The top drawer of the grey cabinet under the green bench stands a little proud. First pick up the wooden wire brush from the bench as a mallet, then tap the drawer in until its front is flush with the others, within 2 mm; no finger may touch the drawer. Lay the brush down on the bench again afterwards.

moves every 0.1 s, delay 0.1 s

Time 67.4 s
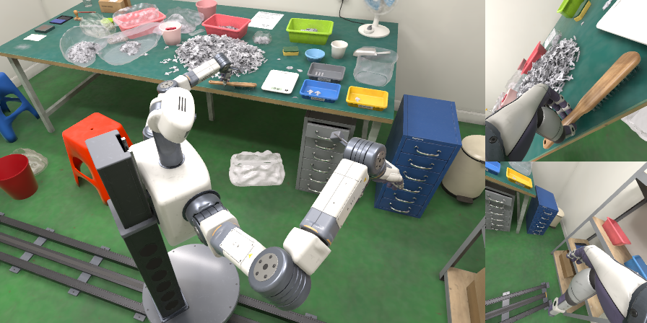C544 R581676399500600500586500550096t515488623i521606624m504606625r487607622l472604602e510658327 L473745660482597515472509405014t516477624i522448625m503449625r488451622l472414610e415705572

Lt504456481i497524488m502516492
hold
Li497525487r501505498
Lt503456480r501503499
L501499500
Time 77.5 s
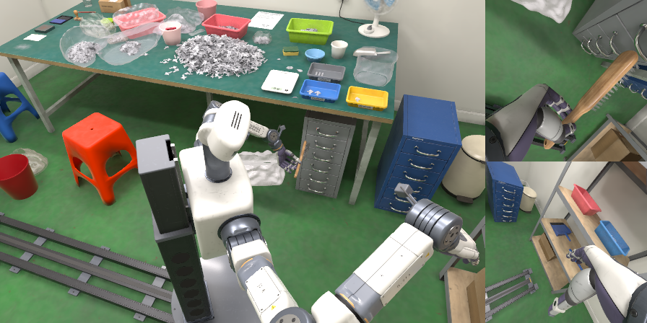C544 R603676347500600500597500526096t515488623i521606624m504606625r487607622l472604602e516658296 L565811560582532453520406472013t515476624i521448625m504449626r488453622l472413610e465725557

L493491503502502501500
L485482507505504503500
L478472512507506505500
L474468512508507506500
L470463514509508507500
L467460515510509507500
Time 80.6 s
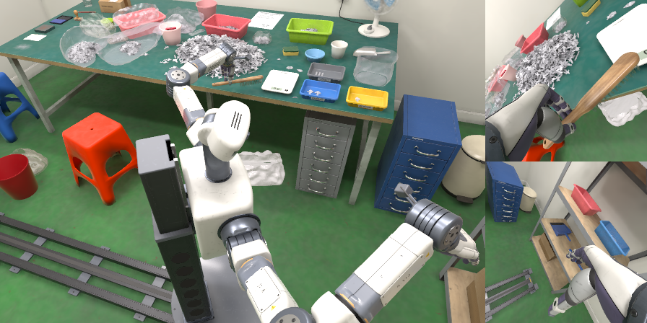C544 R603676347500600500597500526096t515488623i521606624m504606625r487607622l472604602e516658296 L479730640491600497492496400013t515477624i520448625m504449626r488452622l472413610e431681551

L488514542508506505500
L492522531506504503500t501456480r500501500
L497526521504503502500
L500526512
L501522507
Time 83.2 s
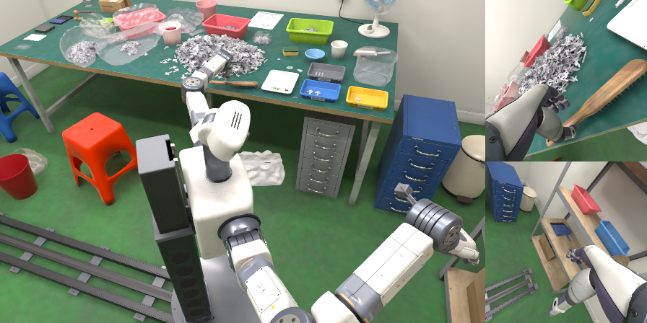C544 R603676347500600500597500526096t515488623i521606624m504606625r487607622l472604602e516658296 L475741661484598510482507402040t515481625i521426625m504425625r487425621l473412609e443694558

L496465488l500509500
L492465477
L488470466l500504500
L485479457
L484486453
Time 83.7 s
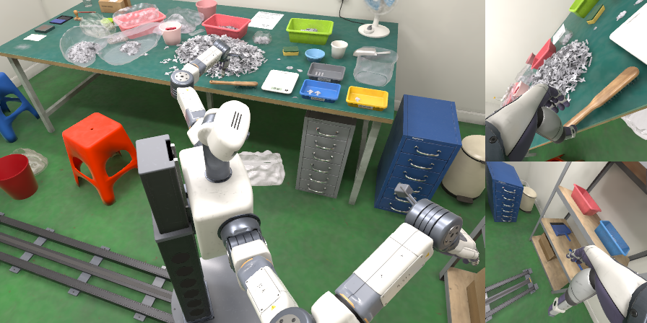C544 R603676347500600500597500526096t515488623i521606624m504606625r487607622l472604602e516658296 L471725651483598511482508402040t515481624i521426625m504425625r487425621l472423609e433684553

L485491454
L486492459
L489493466
L492494474
L495497483
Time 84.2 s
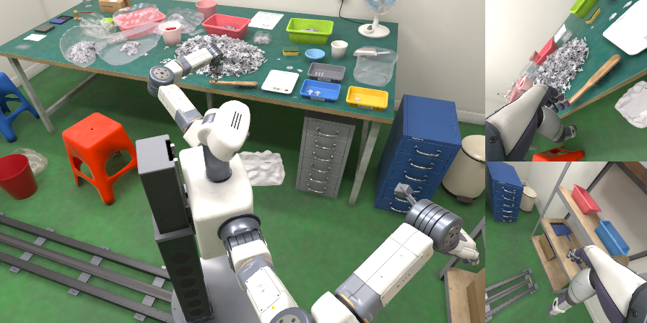C544 R603676347500600500597500526096t515488623i521606624m504606625r487607622l472604602e516658296 L464720632484598511482508402040t515481624i521426625m504425625r487425621l472423609e416670538

L497499492
hold
hold
hold
hold
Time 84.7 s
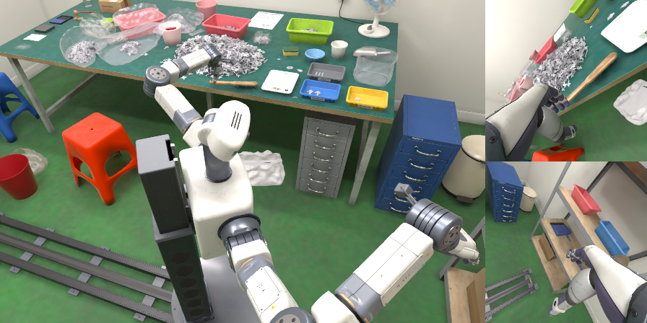C544 R603676347500600500597500526096t515488623i521606624m504606625r487607622l472604602e516658296 L463720629484598510482507402040t515481624i521426625m504425625r487425621l472423609e413669535

hold
hold
hold
hold
hold
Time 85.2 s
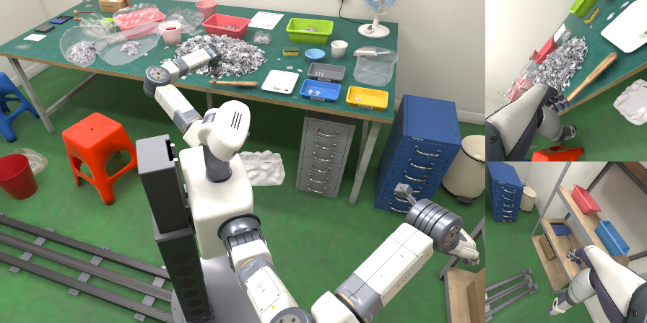C544 R603676347500600500597500526096t515488623i521606624m504606625r487607622l472604602e516658296 L463720629484598510482507402040t515481624i521426625m504425625r487425621l472423609e413669535

hold
hold
hold
hold
hold
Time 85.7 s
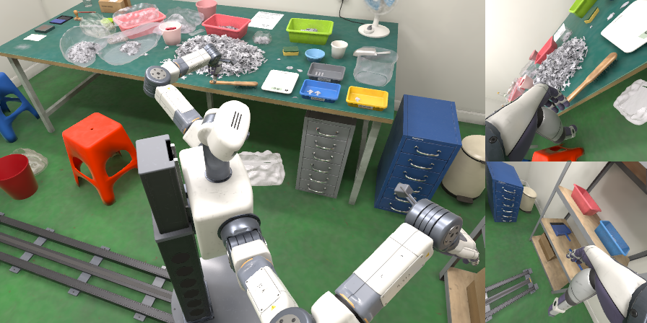C544 R603676347500600500597500526096t515488623i521606624m504606625r487607622l472604602e516658296 L463720629484598510482507402040t515481624i521426625m504425625r487425621l472423609e413669535

done
